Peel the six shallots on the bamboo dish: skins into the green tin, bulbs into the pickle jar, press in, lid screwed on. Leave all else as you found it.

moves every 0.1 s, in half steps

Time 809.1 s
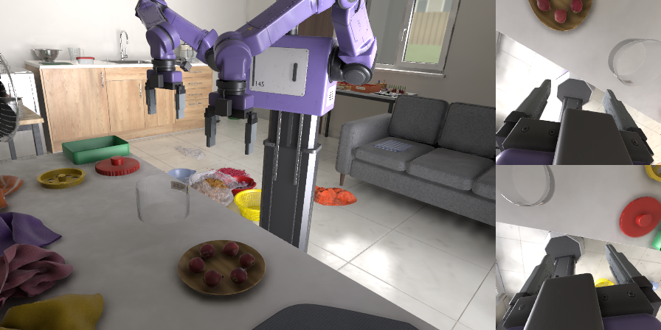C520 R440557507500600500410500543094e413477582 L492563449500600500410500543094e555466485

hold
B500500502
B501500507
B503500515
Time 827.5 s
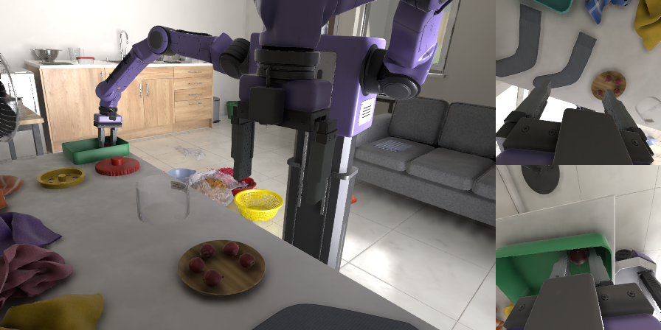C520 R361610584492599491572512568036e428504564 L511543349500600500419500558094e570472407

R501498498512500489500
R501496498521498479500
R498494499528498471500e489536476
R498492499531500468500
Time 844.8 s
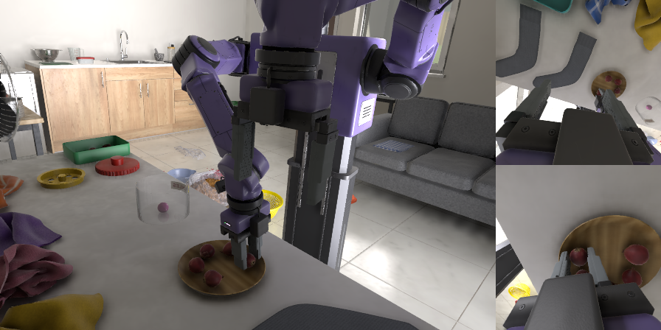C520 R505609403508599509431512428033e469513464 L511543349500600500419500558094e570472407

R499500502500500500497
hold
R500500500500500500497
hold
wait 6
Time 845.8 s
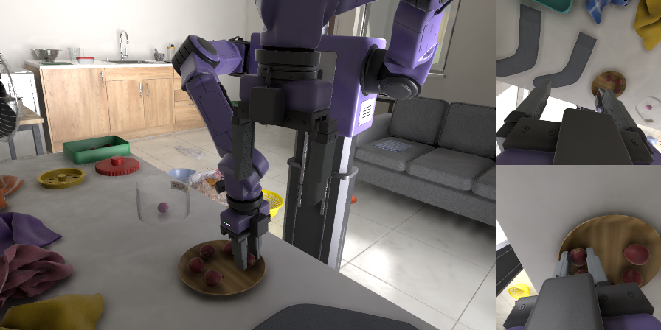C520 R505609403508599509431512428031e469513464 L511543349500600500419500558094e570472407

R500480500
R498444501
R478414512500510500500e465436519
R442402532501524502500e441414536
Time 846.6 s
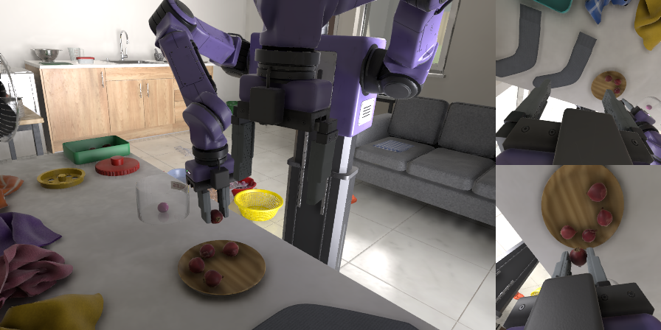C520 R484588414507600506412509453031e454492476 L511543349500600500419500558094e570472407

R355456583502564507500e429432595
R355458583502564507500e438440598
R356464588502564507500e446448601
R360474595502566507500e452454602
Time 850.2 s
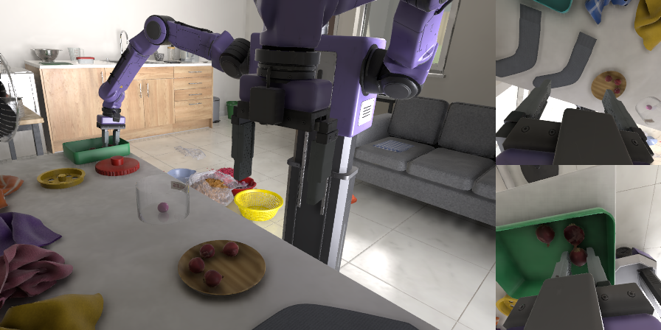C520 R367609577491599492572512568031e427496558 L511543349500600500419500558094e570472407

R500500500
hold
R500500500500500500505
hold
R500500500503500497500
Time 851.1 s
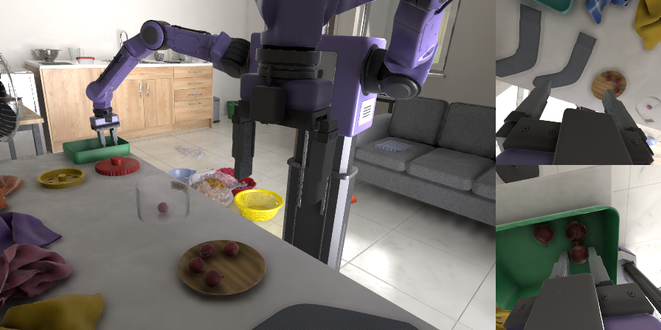C520 R367608576510599508572488569036e424501553 L511543349500600500419500558094e570472407

hold
hold
hold
R500500500
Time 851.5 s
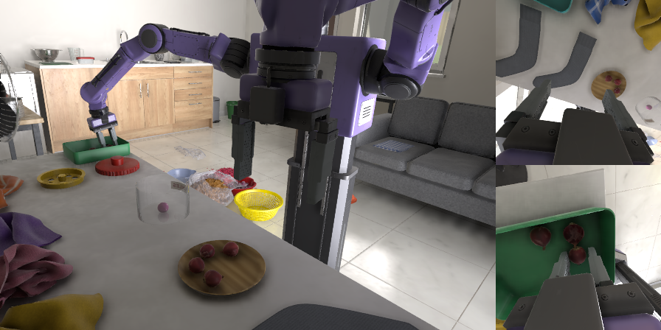C520 R367608577513598513571481568036e424503552 L511543350500600500419500558094e570472407

R498502499500500500497
R498502499500500500496
R500500500
R502498501500500500497
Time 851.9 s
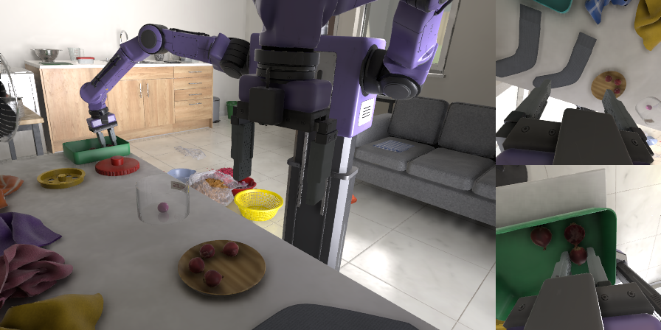C520 R367608577514598513571481568032e424503552 L511543349500600500419500558094e570472407

hold
hold
hold
hold
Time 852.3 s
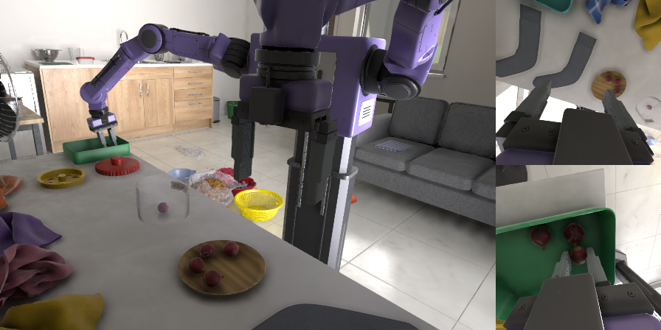C520 R367608577514598513571481568030e424503552 L511543349500600500419500558094e570472407

R500500500500500500496
R500500500500500500509
R500488500
R500466500
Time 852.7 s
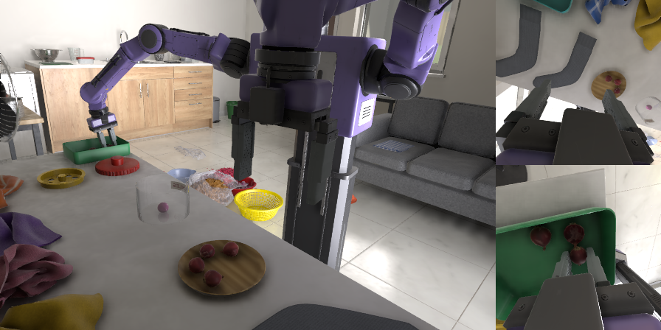C520 R367608577514598513571481568030e424503552 L511543349500600500419500558094e570472407

R488454511
R471458533
R461486545
R466522544
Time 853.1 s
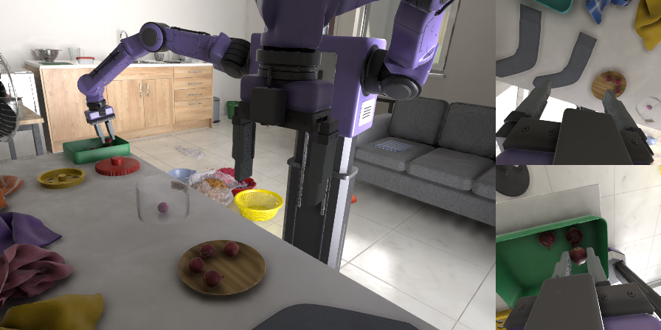C520 R363601581514598513571481568030e424503554 L511543349500600500419500558094e570472407

R477538533
hold
R496512507
hold
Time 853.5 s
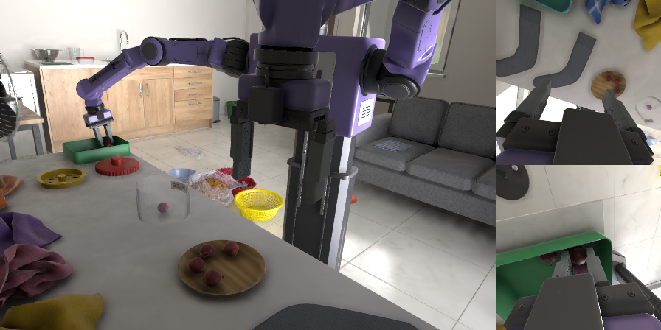C520 R360606585514598513571481568030e424513556 L510543350500600500419500558094e570472407

hold
hold
R500502500500500500510
R500500500500500500506
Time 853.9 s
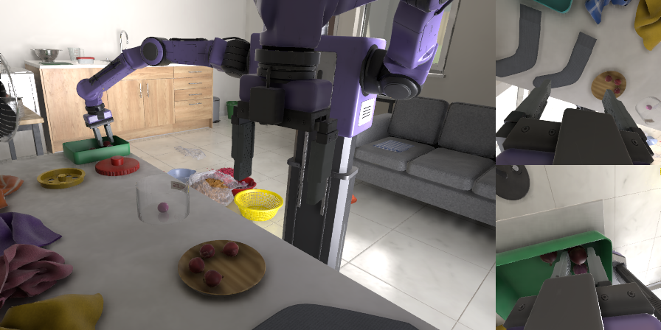C520 R360606585514598513571481568041e424513556 L511543349500600500419500558094e570472407

R501496498
R507482492
R514472481
R527476466
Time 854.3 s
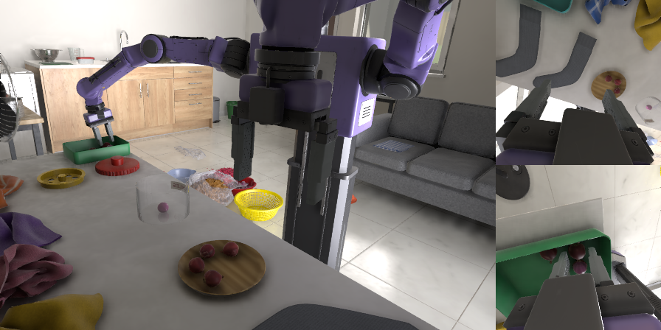C520 R361604584514598513571481568036e424509555 L511543349500600500419500558094e570472407

R539492455
R536518465
R524536478
R511534493
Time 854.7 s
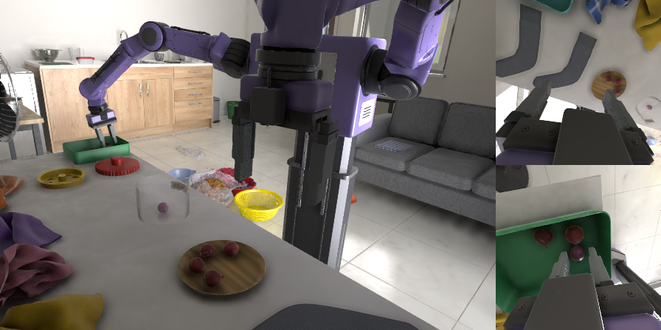C520 R366605578513598513571481568036e424502552 L511543349500600500419500558094e570472407

hold
hold
R500500500
hold
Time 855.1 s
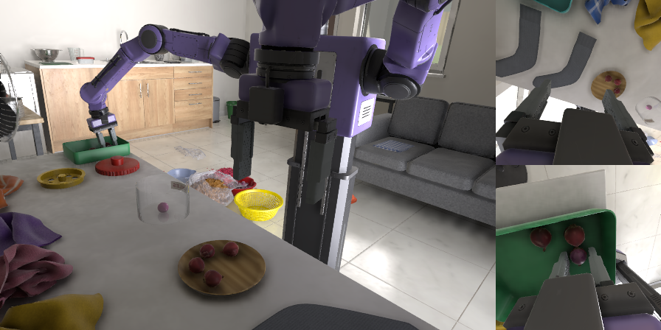C520 R367608577514598513571481568036e424503553 L511543350500600500419500558094e570472407

hold
R500500500500500500497
R500500500500500500496
hold
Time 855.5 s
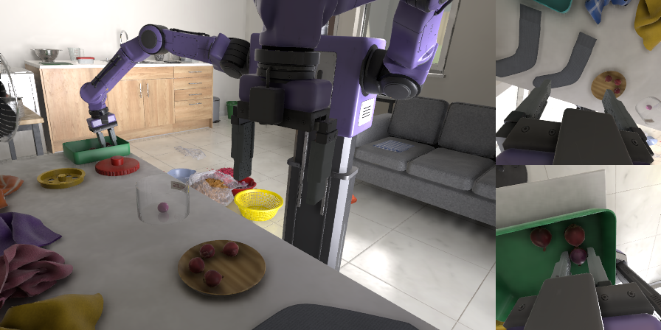C520 R367608577514598513571481568032e424503553 L511543349500600500419500558094e570472407

R501498498500500500497
hold
R500500500500500500497
hold
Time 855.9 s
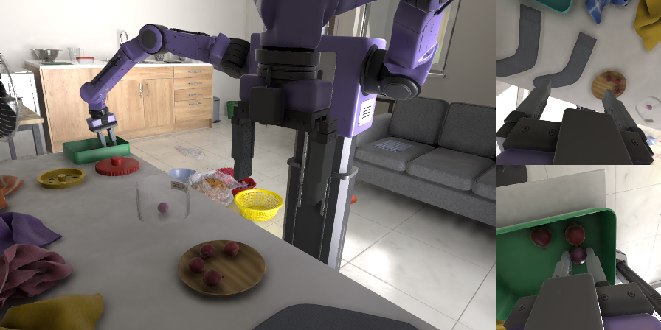C520 R367608577514598513571481568029e424503552 L511543349500600500419500558094e570472407

hold
R500500500500500500496
R500500500500500500509
hold
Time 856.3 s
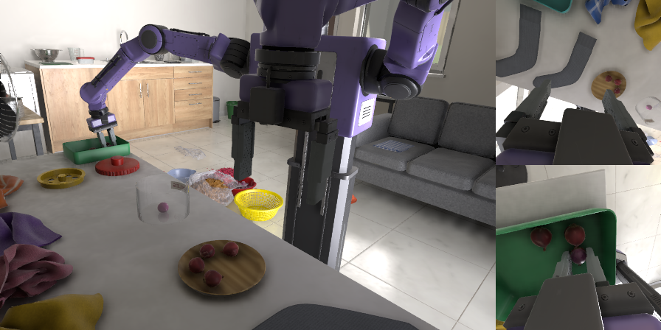C520 R367608577514598513571481568029e424503552 L511543349500600500419500558094e570472407

hold
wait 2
R501464498
R502428494
R505394470498498501500e520406483
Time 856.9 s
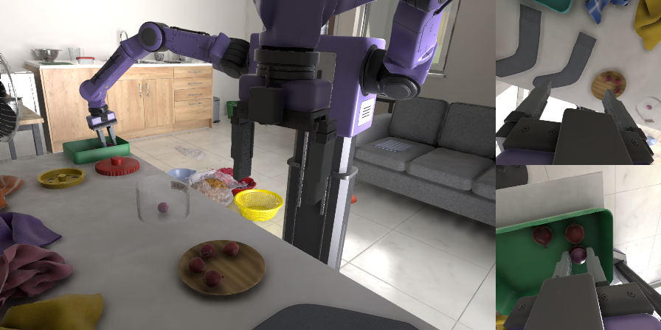C520 R366604577513598513571481568029e424500552 L510543350500600500419500558094e570472407

R515386444498496501500
R526410403497492503500
R534442370497490503500
R541472347496488505500
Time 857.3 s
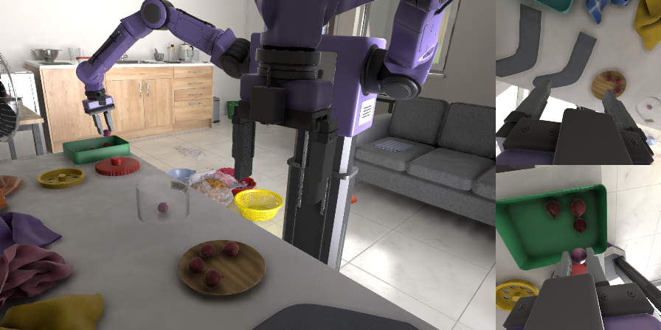C520 R369588564511599512569484571029e429483545 L511543350500600500419500558094e570472407

R545482340496486505500
R553486341496486505500
R561484343496486505500e536444430
R568486345496486507500
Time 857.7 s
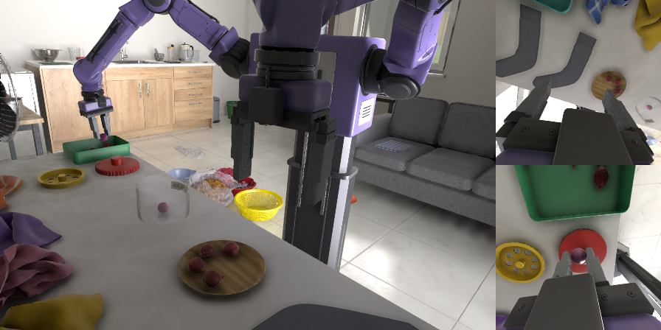C520 R377586538506599511564487576029e434472532 L511543349500600500419500558094e570472407

R572486348496486507500
R579486353496486507500
R585486354496486505500
R592484359496486505500
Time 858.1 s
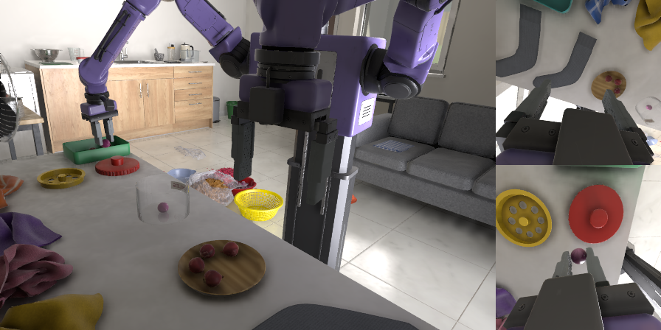C520 R390583514501600510558492581029e442464519 L511543349500600500419500558094e570472407

R598484365496486505500
R603486370496486507500
R608486374496486507500
R611486377496486505500e580474445
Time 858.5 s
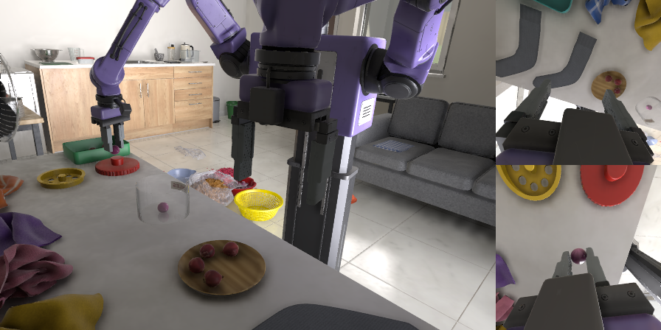C520 R406581492496600508552495585029e454458507 L511543349500600500419500558094e570472407

R617486379496486505500e583480448
R619488384498486506500e587484449
R622496389498486506500
R618520402498486506500
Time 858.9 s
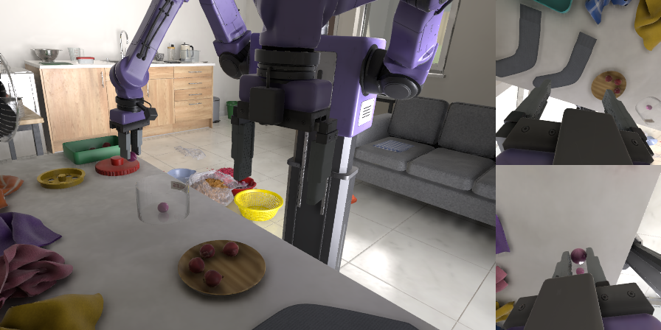C520 R425579472491599506545498589029e469455498 L511543349500600500419500558094e570472407

R606552415496488505500
R574598443
R539630468
R512636489
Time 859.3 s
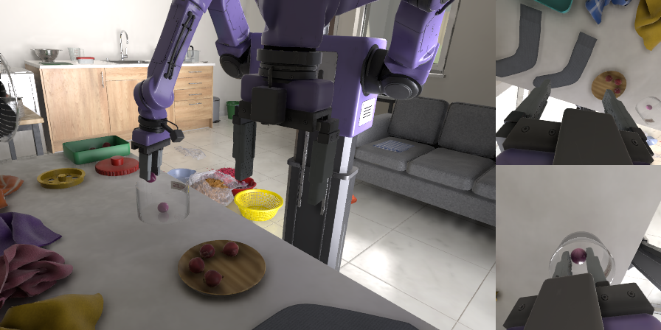C520 R439591461489599505540500591029e475463485 L511543349500600500419500558094e570472407

R501618496
R500578500
hold
hold
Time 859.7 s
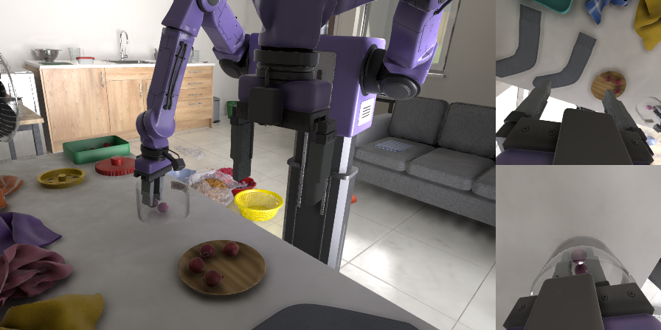C520 R439607461489599505540500592029e469474478 L511543349500600500419500558094e570472407

R500502500500500500500
hold
R498500499
hold
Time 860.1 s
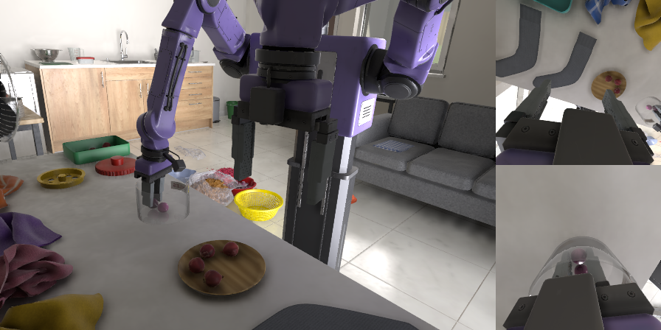C520 R439607461489599505540500592029e469474477 L511543349500600500419500558094e570472407

R500498500500500500510
hold
hold
hold
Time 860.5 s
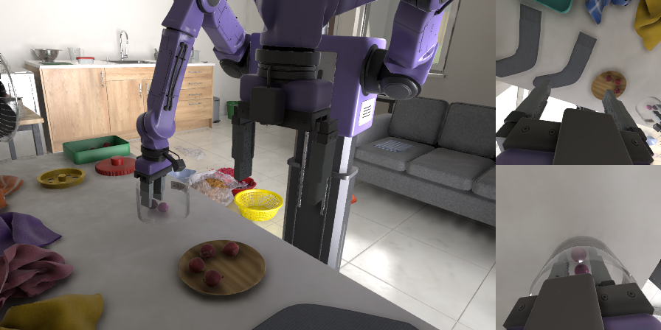C520 R439607461489599505540500592039e469474478 L511543349500600500419500558094e570472407

R500482500
R500448500
R501406496500494500500
R508374488500486500500
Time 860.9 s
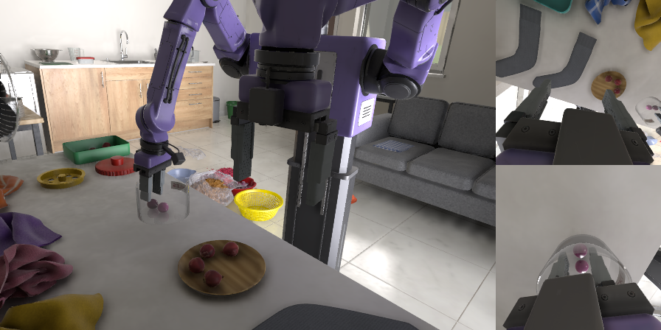C520 R439600461489599504540500592039e471469481 L511543349500600500419500558094e570472407

R518382474502468499500
R531420455505446497500
R538462438507426496500
R543488427507416496500
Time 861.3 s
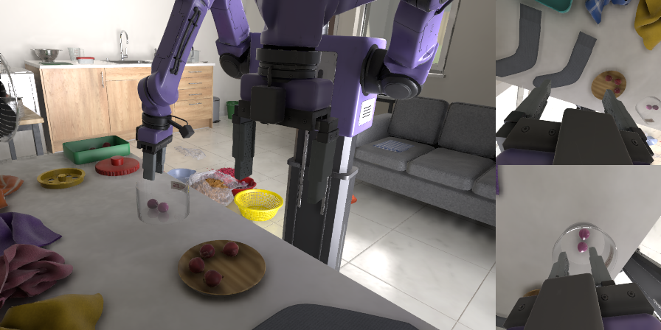C520 R443585455489599503515498599039e478459488 L511542350500600500419500558094e570472407

R544498426506412495500e487510494
R546500426505412497500e483512493
R548498427503412497500e480514490
R548498427504412499500e483518486
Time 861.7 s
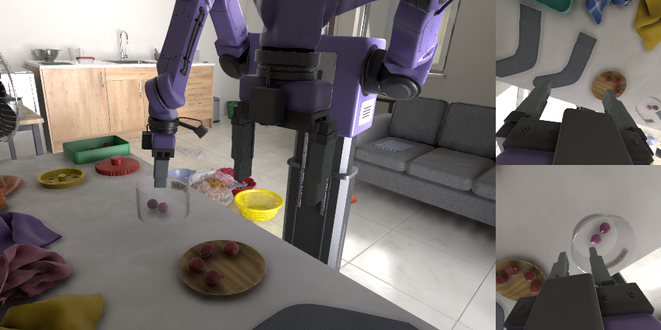C520 R451584442489599501465495594039e476461487 L511543349500600500419500558094e570472407

R546500426504412499500e484522483
R546504426504412499500
R546508426504412499500
R546512426504412499500
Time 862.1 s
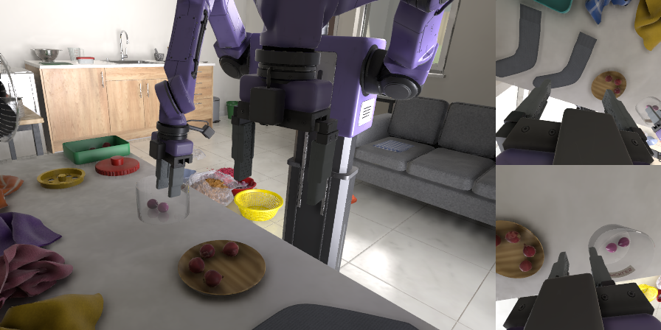C520 R458585430490599499424493565039e473465483 L511543349500600500419500558094e570472407

R546514426504414501500
R546516426504414501500
R546516426504414501500
R546518426503412503500
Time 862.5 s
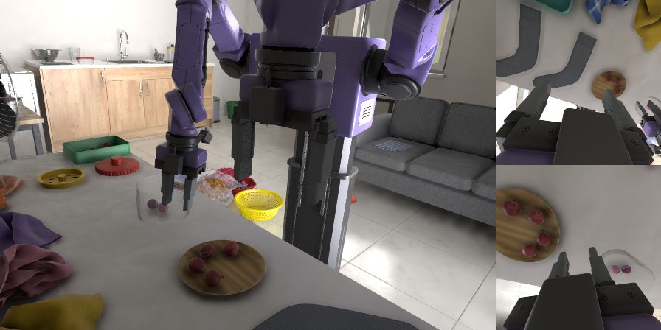C520 R466587418490599497402491520039e471472478 L511543349500600500419500558094e570472407

R546518426503412503500
R546518426503412503500
R548518427503412503500
R546520426503412505500
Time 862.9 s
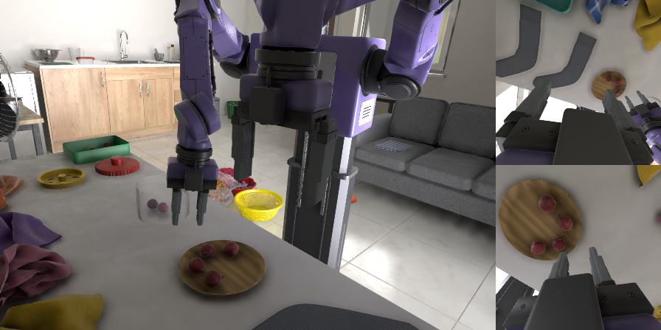C520 R474590406491599495405490470039e469482472 L511543349500600500419500558094e570472407

R541530435501422504500
R532548449501440504500
R520552469499462502500e501560477
R511538485499480502500
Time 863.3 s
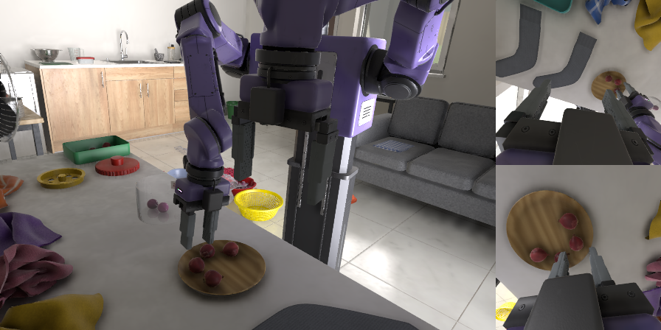C520 R479597396491599493424488436039e471493467 L511543349500600500419500558094e570472407

hold
hold
hold
hold
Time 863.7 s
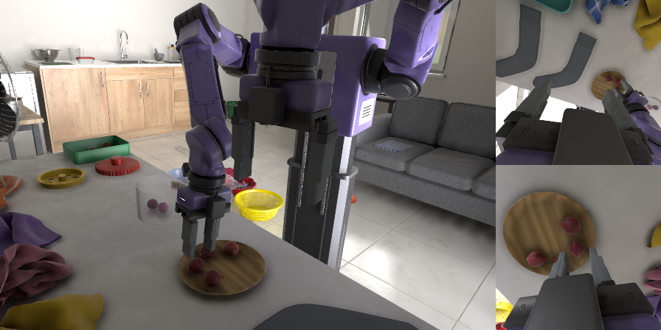C520 R480599396491599492426488434039e470495467 L511543349500600500419500558094e570472407

R498520501
R498540501501498498500
R499556502
R499554502
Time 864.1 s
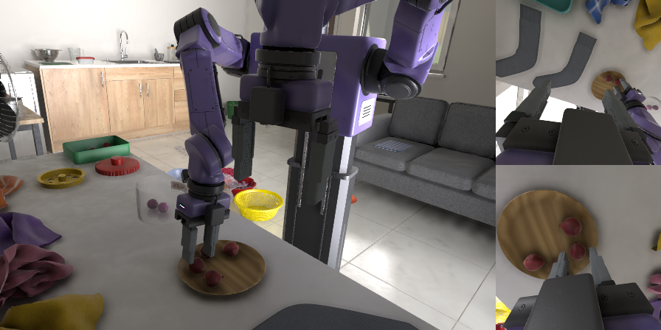C520 R480604396491599492427488433039e470499466 L511543349500600500419500558094e570472407

R499540502
hold
hold
hold
